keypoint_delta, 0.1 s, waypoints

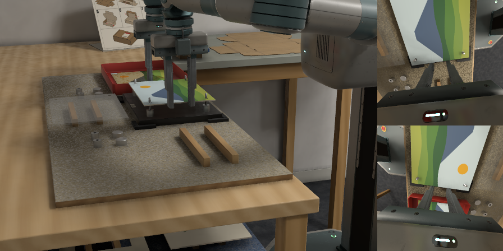R -89 383 1616, 0 100 2, -97 0 -25, 40. L -23 383 1361, 1 100 -2, 97 -1 26, 40. Base. Camera 452, 0 31 95, 100 1 0

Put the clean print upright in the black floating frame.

R501514499502501495502501494 L499514503493500502502500503 B500499500
